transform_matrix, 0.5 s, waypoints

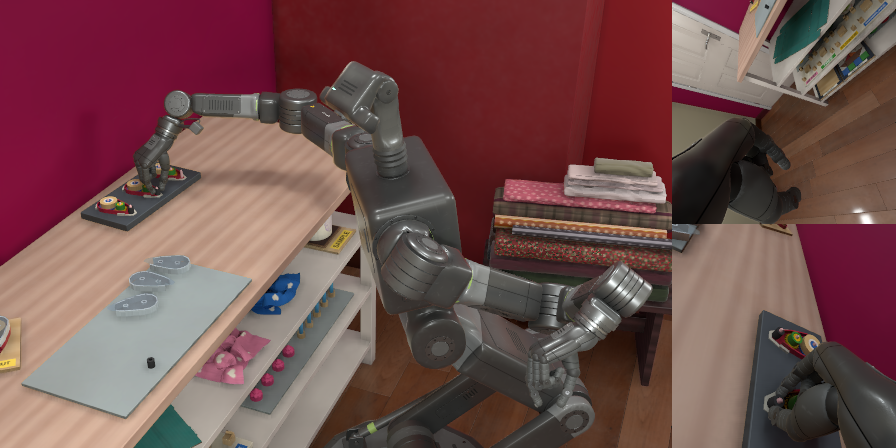R 546 -542 861, 0 0 -100, 85 53 0, 3, tips 15 34 125, 16 58 126, 7 44 67, -10 42 60, -21 41 54. L -121 463 921, 11 40 -91, -97 26 0, 12, tips 15 -27 124, 16 -65 126, 7 -44 74, -10 -40 66, -21 -39 59. Base. Camera 401 1533 1941, -13 -85 -51, -99 16 -1
right matrix: -0.533 0.846 -0.001 0.546 0.846 0.533 -0.001 -0.542 -0.001 -0.001 -1.000 0.861; gripper: 0.003; thumb: 0.015 0.034 0.125; index: 0.016 0.058 0.126; middle: 0.007 0.044 0.067; ring: -0.010 0.042 0.060; little: -0.021 0.041 0.054
left matrix: -0.235 -0.966 0.105 -0.121 -0.882 0.257 0.396 0.463 -0.410 0.000 -0.912 0.921; gripper: 0.012; thumb: 0.015 -0.027 0.124; index: 0.016 -0.065 0.126; middle: 0.007 -0.044 0.074; ring: -0.010 -0.040 0.066; little: -0.021 -0.039 0.059
base: 0.000 0.000 0.000

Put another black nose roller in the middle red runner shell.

right matrix: -0.532 0.847 0.002 0.546 0.847 0.532 0.006 -0.542 0.004 0.005 -1.000 0.861; gripper: 0.006; thumb: 0.015 0.032 0.125; index: 0.016 0.061 0.126; middle: 0.007 0.043 0.068; ring: -0.010 0.042 0.059
left matrix: -0.235 -0.966 0.105 -0.121 -0.882 0.257 0.395 0.464 -0.408 0.000 -0.913 0.921; thumb: 0.015 -0.028 0.124; middle: 0.007 -0.044 0.073
base: 0.000 0.000 0.001
